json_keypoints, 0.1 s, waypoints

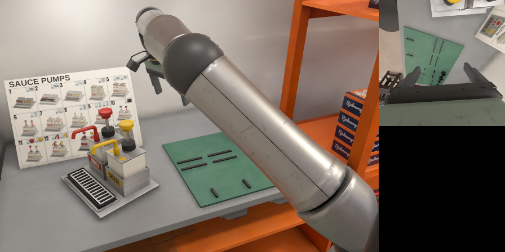R 667 103 1073, 9 -24 -97, 92 39 -1, 110. Camera -176 382 1458, 81 -32 -48, -37 -93 -1
{"arm": {"points": [656.0, 132.4, 1189.1, 607.2, 78.1, 1073.8, 727.1, 128.4, 1072.6]}}

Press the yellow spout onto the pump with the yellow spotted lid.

{"arm": {"points": [655.3, 130.8, 1189.2, 607.4, 76.1, 1073.7, 726.8, 127.4, 1073.1]}}
